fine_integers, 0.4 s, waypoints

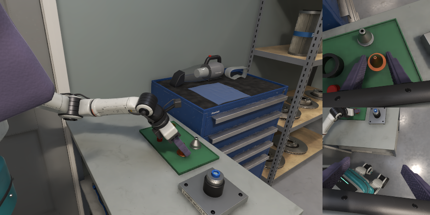R 338 -159 534, 16 39 -90, 42 -86 -30, 128. L 578 398 30, 56 17 -81, 28 -96 0, 49. Base. Camera 408 -280 533, 10 90 -43, 99 -9 4
33782,-15858,53412,-26983,-5593,-3429,12800,57774,39752,3012,-28776,-4130,-9323,4863,0,0,0

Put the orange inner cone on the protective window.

33783,-15861,53412,-26983,-5592,-3430,12800,57781,39714,3361,-28778,-4131,-9316,2363,-16,0,1
